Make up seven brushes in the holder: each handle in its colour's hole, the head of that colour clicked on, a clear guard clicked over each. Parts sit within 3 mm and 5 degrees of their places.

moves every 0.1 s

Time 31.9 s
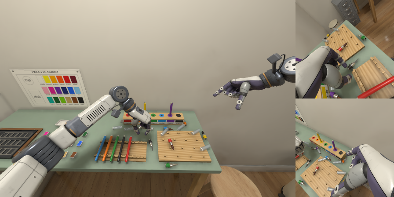C533 R584574361444579475470509595072t515488623i515606624m506544574r490540566l479539560e632556272 L492617353496600492401497510011t515471624i515435625m506456574r490460566l479460559e416590307

L476506483481496506500
L476508484481496506500
L477511484481495507500
L479514485481495507500
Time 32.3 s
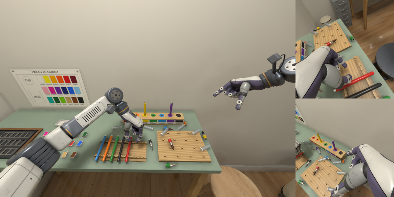C533 R584574361444579475470509595072t515488623i515606624m506544574r490540566l479539560e632556272 L483619346490594468401491506011t515471624i515435625m506456574r490460566l479460559e414591305

L484515490484496505500
L490514495487498504500
L495509498493499503500
hold
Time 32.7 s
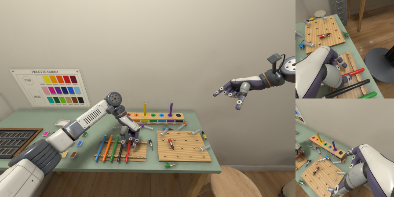C533 R584574361444579475470509595072t515488623i515606624m506544574r490540566l479539560e632556272 L478625342486586451401486504011t515471624i515435625m506456574r490460566l479460559e414592305

L500500500500500500500
hold
hold
L500506501
L499512501
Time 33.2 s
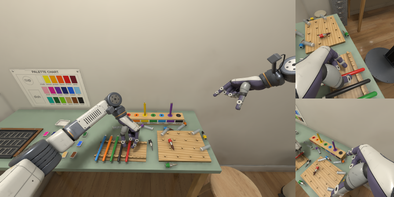C533 R584574361444579475470509595072t515488623i515606624m506544574r490540566l479539560e632556272 L478626342486586451401486504011t515471624i515435625m506456574r490460566l479460559e414593305

L498515501e499502499
L498514501
L498511501
L498509500t499496500i500505500
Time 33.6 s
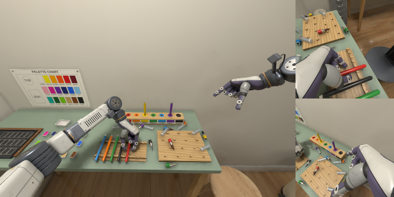C533 R584574361444579475470509595072t515488623i515606624m506544574r490540566l479539560e632556272 L477631342486586451401486504011t515471624i515435625m506456574r490460566l479460559e414594304

L499505500
L500503500t500496500i501505500
L500501500t501496500i501505500
Lt500496500i500505500
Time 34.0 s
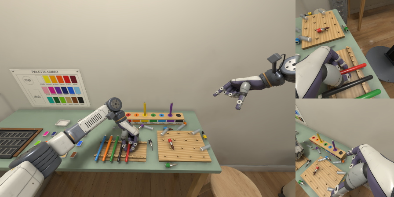C533 R584574361444579475470509595072t515488623i515606624m506544574r490540566l479539560e632556272 L477632343486586451401486504003t515466624i516441626m506456574r490460566l479460559e414594304

Lt500496500i500505500
L500499500t500498499i500503499
L500493502502500500500t501494498i502507497m500500498r500499499l500500499
L499486505506500500500t501489496i502511495m500500497r500500497l501500497
